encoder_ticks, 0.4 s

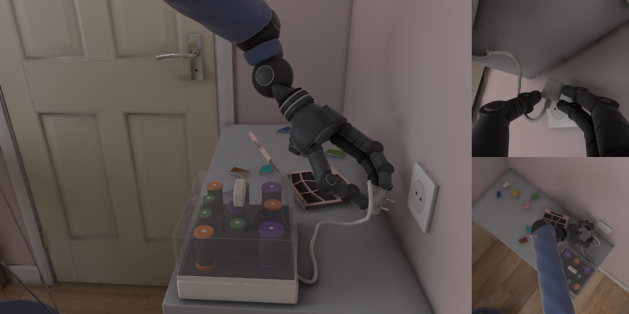R joints 112 11 -135 80 -71 -21 122, 1046 -240 120, 58 -53 -62, 75 64 16, 31, tips 0 -28 176, 15 29 178, -15 23 178. Torso joints 571. Base. Camera 833 -799 441, -2 91 -41, 100 0 -3
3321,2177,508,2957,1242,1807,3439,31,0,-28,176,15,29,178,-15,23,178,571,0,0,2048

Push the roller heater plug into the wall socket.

3320,2238,568,3004,1256,1739,3218,16,0,8,159,15,-3,166,-15,-7,165,570,0,0,2048
